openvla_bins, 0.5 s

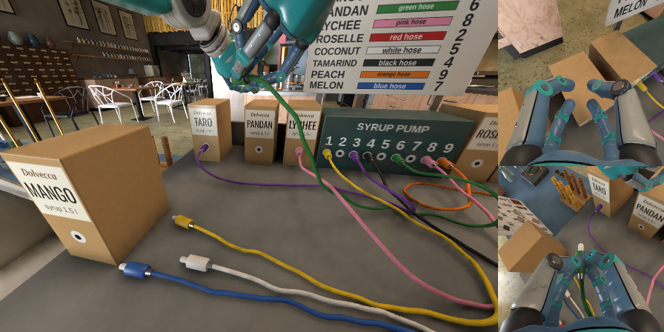R -6 -138 252, -57 36 73, 72 66 23, 6, tips 0 -2 120, 6 0 121, 0 17 122, -16 0 122. L 10 -213 457, 54 22 81, 80 -43 -42, 27, tips 0 20 123, 20 0 123, 0 -20 123, -20 0 123. Base. Head -9 28. Camera 246, 0 -89 -46

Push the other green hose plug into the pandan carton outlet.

136 157 182 129 178 177 0 128 128 128 128 128 128 128 128 128 128 128 128 143 137 130 128 130 129 53 128 128 128 128 128 128 128 128 128 128 128 128 128 128 128 128 128
